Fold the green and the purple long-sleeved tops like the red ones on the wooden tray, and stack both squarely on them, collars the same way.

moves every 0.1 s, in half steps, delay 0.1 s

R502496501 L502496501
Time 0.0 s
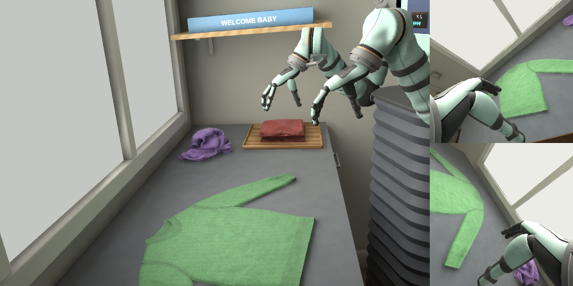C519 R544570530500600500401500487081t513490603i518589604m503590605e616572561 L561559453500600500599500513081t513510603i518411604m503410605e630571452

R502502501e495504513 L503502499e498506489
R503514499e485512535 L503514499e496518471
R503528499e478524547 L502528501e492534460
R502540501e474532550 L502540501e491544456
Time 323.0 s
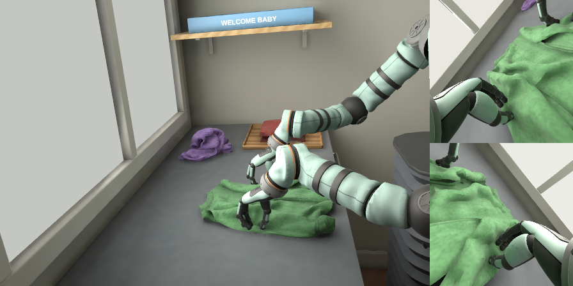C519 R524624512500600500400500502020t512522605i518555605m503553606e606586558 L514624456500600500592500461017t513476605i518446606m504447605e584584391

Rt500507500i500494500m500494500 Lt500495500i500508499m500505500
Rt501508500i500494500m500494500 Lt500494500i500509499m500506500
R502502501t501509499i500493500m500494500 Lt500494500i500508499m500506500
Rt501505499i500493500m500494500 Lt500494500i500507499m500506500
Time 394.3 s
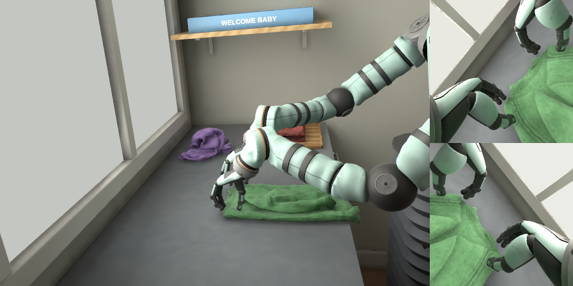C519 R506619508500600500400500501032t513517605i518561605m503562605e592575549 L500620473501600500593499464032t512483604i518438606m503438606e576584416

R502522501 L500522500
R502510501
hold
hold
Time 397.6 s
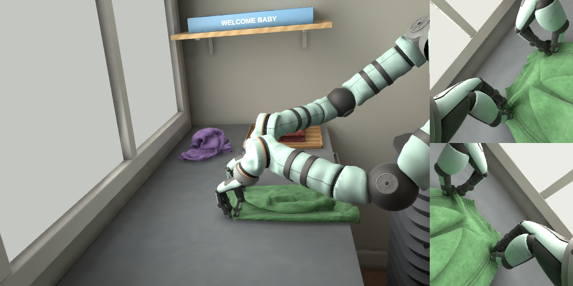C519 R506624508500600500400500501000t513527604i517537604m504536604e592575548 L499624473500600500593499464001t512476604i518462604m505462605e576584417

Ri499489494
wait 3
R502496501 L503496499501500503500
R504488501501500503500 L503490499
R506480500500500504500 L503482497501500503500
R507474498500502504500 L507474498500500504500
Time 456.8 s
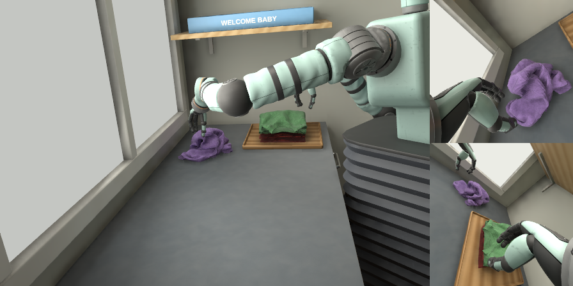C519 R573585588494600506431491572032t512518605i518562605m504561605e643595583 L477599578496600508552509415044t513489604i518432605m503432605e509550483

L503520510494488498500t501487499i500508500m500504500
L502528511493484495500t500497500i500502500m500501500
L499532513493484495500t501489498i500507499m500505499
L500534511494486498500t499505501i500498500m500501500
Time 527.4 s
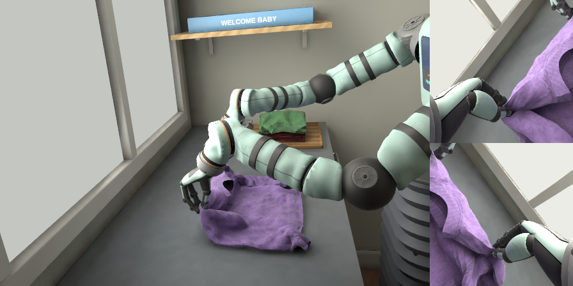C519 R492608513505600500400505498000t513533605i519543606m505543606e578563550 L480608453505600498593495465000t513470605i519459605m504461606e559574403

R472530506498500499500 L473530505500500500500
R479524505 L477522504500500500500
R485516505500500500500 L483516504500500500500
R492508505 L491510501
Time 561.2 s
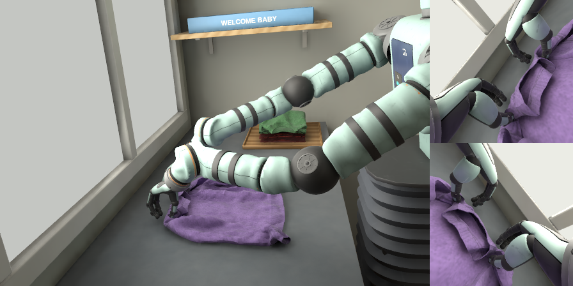C519 R463620501493600499401493489024t513521604i517558605m504558605e556559530 L457620472493600503589507455024t513479604i518442605m503442605e542573418

R507468503498502506500 L504466500
R509456505500500506500 L505458498502500505500
R513454511 L505456493
R515458516500498500500 L508458486500502500500
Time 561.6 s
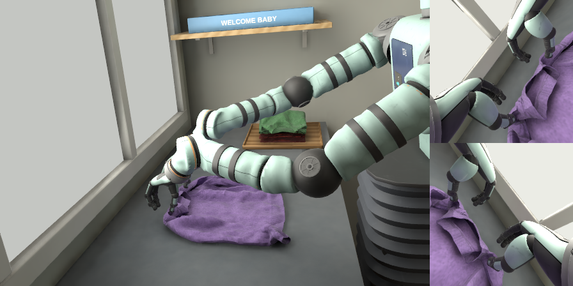C519 R463613502490599499401490490032t513517604i517562605m504562605e557561536 L457614471491599504589510455032t513483604i518438605m503438605e542573416

R522460527498496499500 L511460472499504497500
R528464539499496497500 L511464459499506497500
R533468549501496496500 L513468454499506497500
R538474553501494496500e521500564 L515474450499506497500
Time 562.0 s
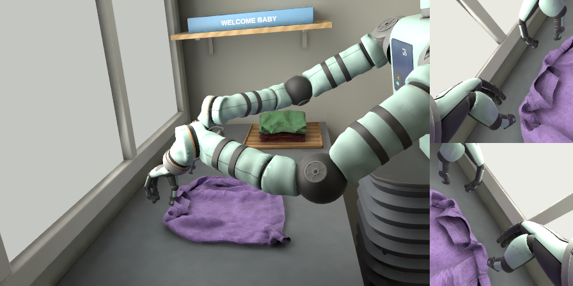C519 R468606509491600499401491487032t513517604i517562605m504562605e560563548 L459606464492600504587509452032t513483604i518438605m503438605e542573409

R538482551 L517482451499506497500
R537490548500496496500 L518488451499504497500
R536494546500496496500 L518494453497504497500
R537496544500496496500 L519496456497504497500
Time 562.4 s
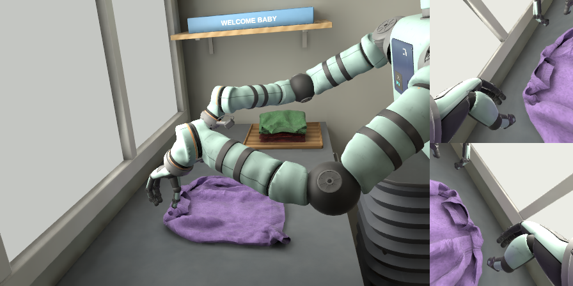C519 R476602520493600499402493484032t513517604i517562605m504562605e565564561 L463603453494600503586507449032t513483604i518438605m503438605e544574400

R538498540500498496500 L522496459498502495500
R540498541501498496500 L524498460498502495500
R543496540502498494500 L526496459
R543496538500498494500 L526496459499502497500
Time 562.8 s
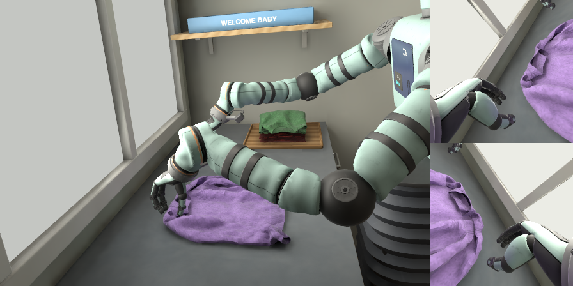C519 R484603530496600500402496482032t513517604i517562605m504562605e572565571 L467603444497600502585504447032t513483604i518438605m503438605e548575392

R540498535500498494500 L526498461498502495500
R535498531 L523498468498502495500
R526498523 L517498479
R517498513501500498500 L511496487
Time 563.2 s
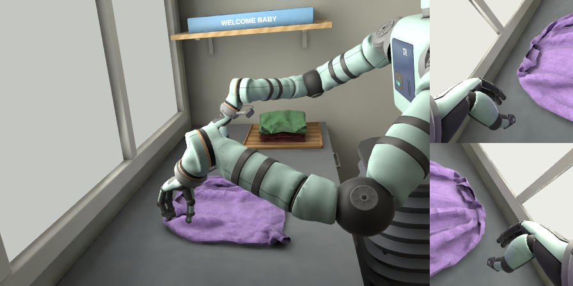C519 R492603537499600500402499481032t513517604i517562605m504562605e579565579 L472603436499600500584501446032t513483604i518438605m503438605e552575384

R509498505 L507496494
hold
hold
hold
hold
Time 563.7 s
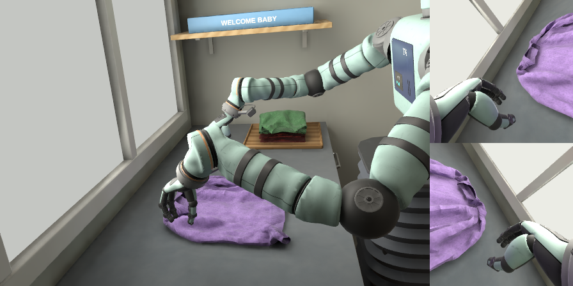C519 R494603538500600500402500481032t513517604i517562605m504562605e580565581 L473603435500600500584500446032t513483604i518438605m503438605e553575383

R500496500
R498498499
hold
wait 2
R503498497500498500500 L505498504498504499500t500501500i500499500m500499500
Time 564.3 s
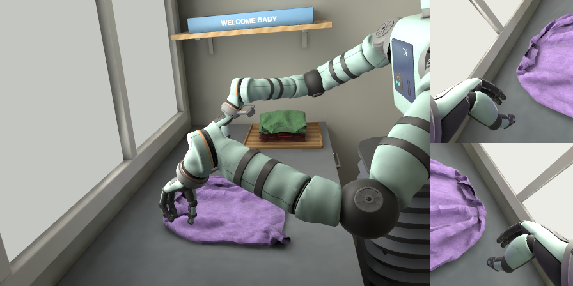C519 R493603538500600500402500481032t513517604i517562605m504562605e580565580 L473603435500600500584500446032t513483604i518438605m503438605e553575383

R504500495500496500500 L509500510498508499500
R505504491500494500500 L515504516500516500500
R505506487500494500500 L519506524500522500500
R506506485500492500500 L521506529500524500500
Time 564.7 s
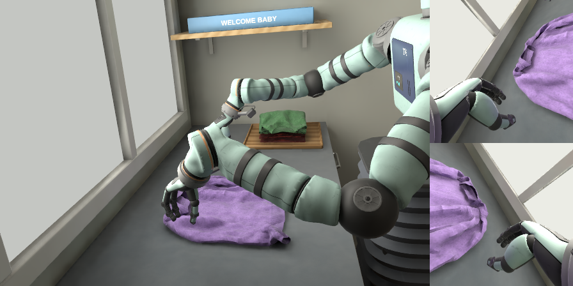C519 R493604537500600500402500478032t513517604i517562605m504562605e580565580 L475604437500600500580500440033t513483604i518437605m503438605e553575383

R506506485500490500500 L521506529502526501500
R506506485500490500500 L521506529502526501500
R504506484500492500500 L522508527500526500500
R504508484500492500500 L522508527500526500500
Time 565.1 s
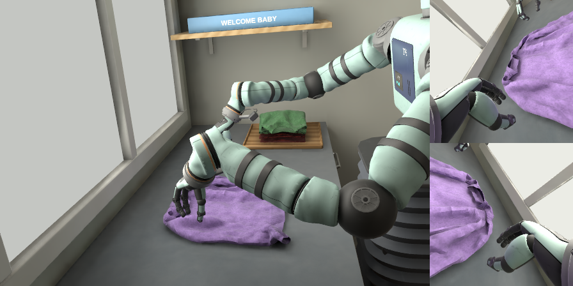C519 R494606533500600500404500472032t513517604i517562605m504562605e580566579 L479606443500600500567500426034t513484604i518437605m503437605e553576385

R506508485500492500500 L523508530500526500500
R506506485500492500500 L523506530500526500500
R506506485500490500500 L522506527500526500500
R506506485499490502500 L522508527500526500500
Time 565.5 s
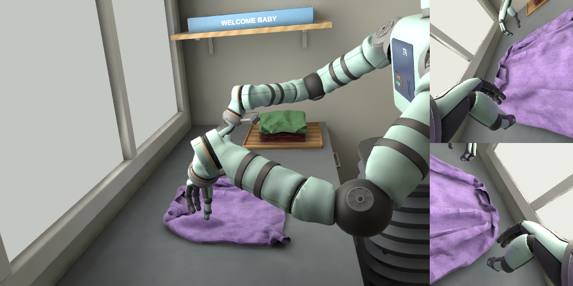C519 R495608530500600500406500466032t513517604i517562605m504562605e579567578 L483608450499600500551500414034t513484604i518437605m503437605e552577387

R505506487499492502500 L520506527501524498500
R504504491500494500500 L514502520501518498500
R503502493 L510502512500510500500
L507500505500504500500
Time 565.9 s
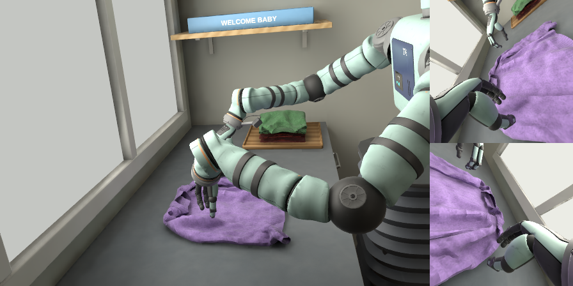C519 R495610527500600500408500460032t513517604i517562605m504562605e579568577 L487610455500600500535500406034t513484604i518437605m503437605e551577390

hold
hold
R501504498 L500502506500504500500t500502500i500498500m500498500
R499510497 L497508514500508500500
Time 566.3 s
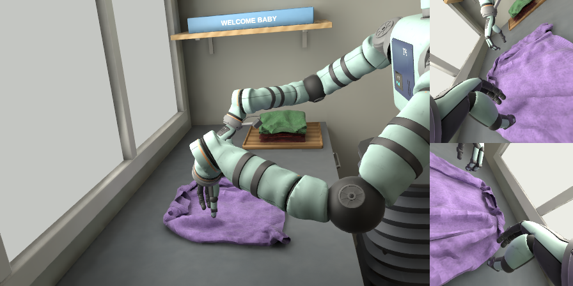C519 R495610527500600500409500460032t513517604i517562605m504562605e579568577 L488610456500600500533500406034t513484604i518437605m503437605e551577390

R499518497 L495514518500510500500t500502500
R497524497 L497518520499510502500
R498526495 L496522516499508502500
R500526496 L498522510
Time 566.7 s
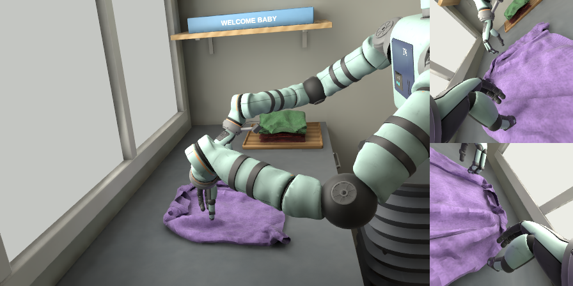C519 R495615526500600500409500460032t513517604i517562605m504562605e579570575 L486614460500600500526500403037t513485604i518435605m503436605e549578395

R501528498 L500522504
R499528497 L501524503
R499522497 L502520501
R500516500 L502514501
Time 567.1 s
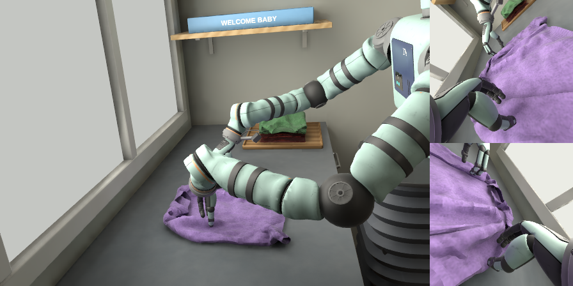C519 R494622525500600500409500460032t513517604i517562605m504562605e579573572 L486620461500600500524500403038t513486604i518435605m503436605e549579398

hold
R503500499
L501498498
hold
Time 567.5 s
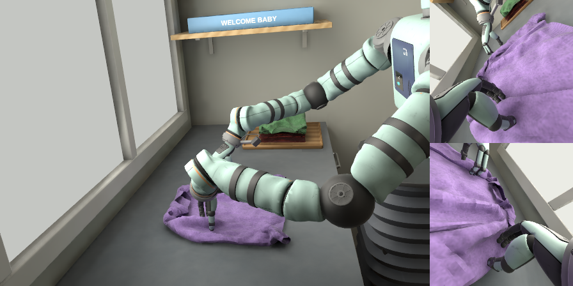C519 R494624525500600500409500460032t513517604i517561605m504561605e579574571 L486622461500600500524500403038t513486604i518435605m503436605e550580398

hold
L502496501
Rt500504500i500497500m500498500 Lt500497500i500502500m500503500
Rt500506500i500495500m500496500 Lt500495500i500504500m500505500
Rm500496500 Li500505500m500506500
Rt500506500i500495500m500496500 Lt500496500i500504500m500506500
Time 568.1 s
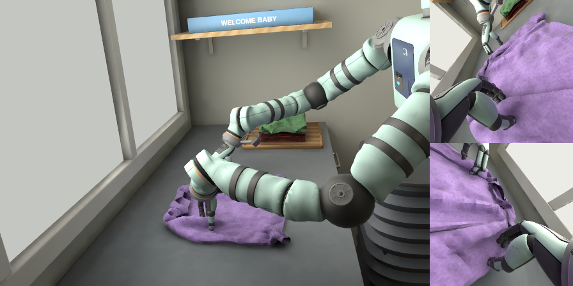C519 R494624525500600500409500460029t512518605i517560605m504560605e579574571 L486622461500600500525500403033t513484604i518437605m503438605e550580398

Rt500505500i500495500m500496500 Lt500496500i500504500m500506500
Rt501505500i500494500m500496500 Li500504500m500506500
Rt501505500i500494500m500496501 Lt500497500i500504500m500506499
Rt501506500i500493500m500496501 Lt500497500i500504500m500506499
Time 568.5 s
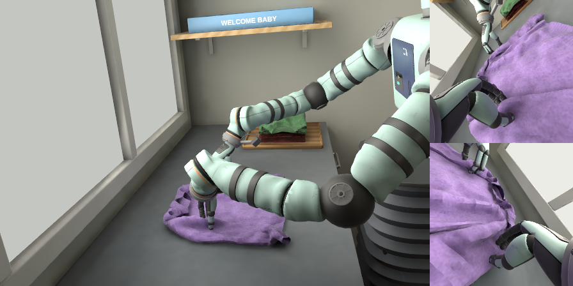C519 R494624525500600500409500460020t512523605i517555606m504555605e579574571 L486622461500600500525500403023t513479604i518442605m503445606e550580398

Rt500506500i500493500m500495500 Lt500496500i500504500m500505500
R504502501t500506499i500492499m500494499 Lt500496500i500504500m500505500
Rt500507499i500491499m500494499 Lt500496500i500504500m500505500
Ri500491499m500495500 Lt500496500i500505500m500505500
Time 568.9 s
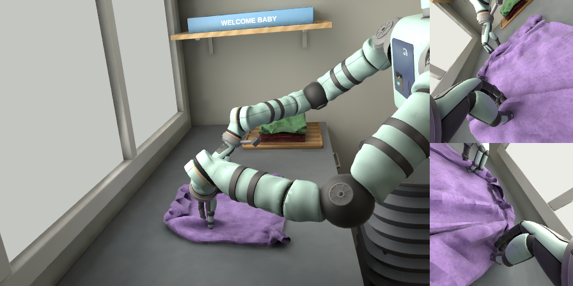C519 R494624525499600500409500460009t513528605i518550606m504550605e579574571 L485622461500600500525500403014t513475604i518447605m503451605e550580398

Rt500505500i500492498m500495500 Lt500496500i500505500m500505500
Rt500504500i500497499m500495500 Lt500496500i500505500m500505500
Rt500505500m500494500 Lt500496500i500505500m501505500
Rt500505499i500495499m500498499 Lt500495500i500505500m501505500
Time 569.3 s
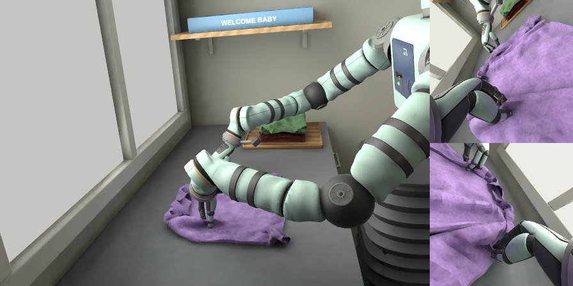C519 R494624525499600500409499460000t513531605i518543606m504546606e579574571 L486622461500600500525500403004t513471604i518452605m503457605e550580398

Rt501514495i499489495m500495497 Lt500495500i500505500
Rt502522491i498483492m500492495 Lt500494500i500506499
Rt503524490i497482492m500491496 Lt500492499i500506498
Lt500489496i499507497m500505497
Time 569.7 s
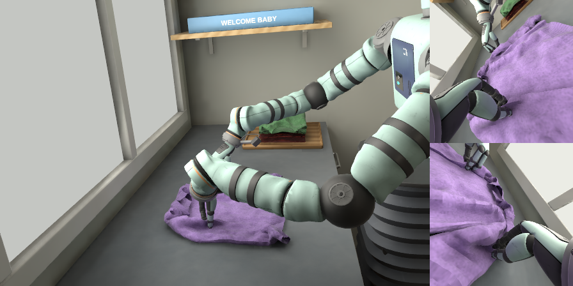C519 R494624525500600500409500460000t512532605i519542605m503545606e579574571 L486622461500600500525500403000t513470606i518456606m504460607e550580398

Lt501481493i498511496m500508496
Lt502475489i498515493m501510494
hold
Li499515493
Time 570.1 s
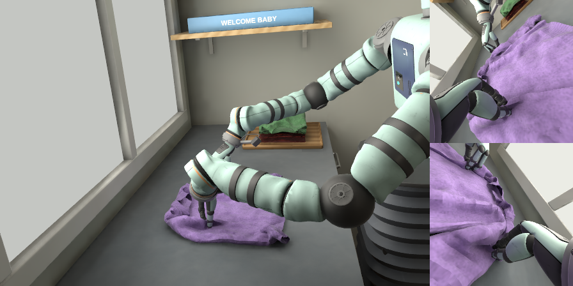C519 R494624525500600500409500460000t512532605i518541605m503542605e579574571 L486622461500600500525500403000t512469605i517458605m502461606e550580398

hold
hold
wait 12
R501496503 L501490498
R500492504 L498482495500498500500
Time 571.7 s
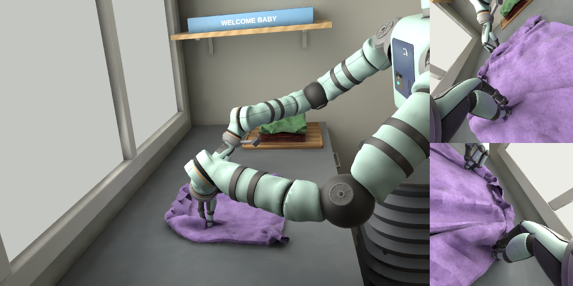C519 R494624525500600500409500460000t513532605i518541605m503542605e579574571 L486622461500600500525500403000t512468605i519458605m502461606e550580398

R498486506 L497476492500496500500
R498482506 L497472492500496500500
R499480504 L497472492500496500500
R498480506 L497472490500496500500
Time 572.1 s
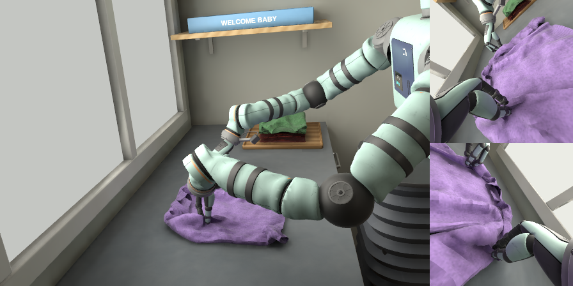C519 R493622526500600500409500460000t512532605i518541605m503541605e578572572 L484618460500600500527500404000t512468605i519458605m502461606e549578397

R498484506 L498474493
R499488504 L498480495500498500500
R501492503 L499488497
hold
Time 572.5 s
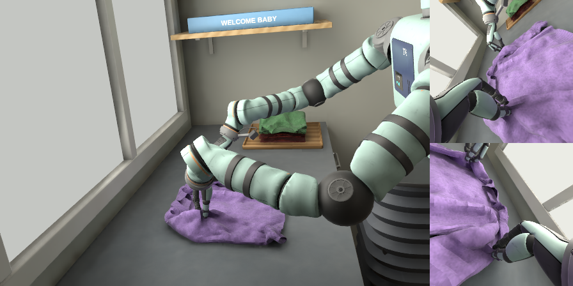C519 R492619527500600500409500460000t512532605i518541605m503541605e578571573 L483613458500600500529500404000t512468605i519458605m502461606e548576395

hold
hold
L501494496500498500500
R500496500 L498492493500496500500
R497496501 L492488486500494500500
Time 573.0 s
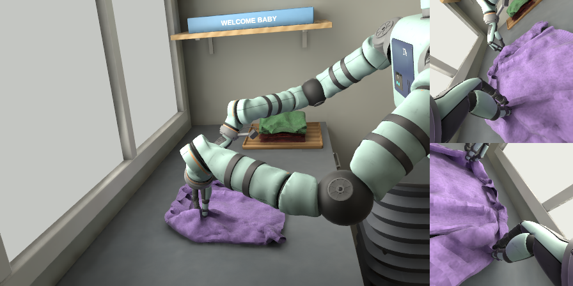C519 R492619528500600500409500460000t512532605i518541605m503541605e578571573 L483613458500600500530500404000t512468605i519458605m502461606e548576395

R497496503 L489486479500492500500
R497494503500502500500 L488486476500490500500
R496494505 L486486475500488500500
R493496506500502500500 L482488474500486500500
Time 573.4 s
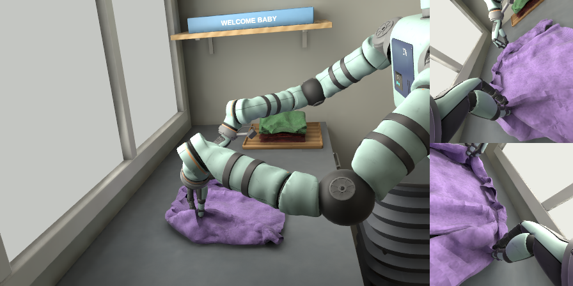C519 R491618528500600500408500460000t512532605i518541605m503541605e577570573 L481611454500600500535500406000t513468605i519458605m502461606e548575393

R493496506500504500500 L482492474500486500500
R493496506500504500500 L482494474500488500500
R493496506 L481496476499488502500
R493496506500504500500 L480500475499486502500e498502506
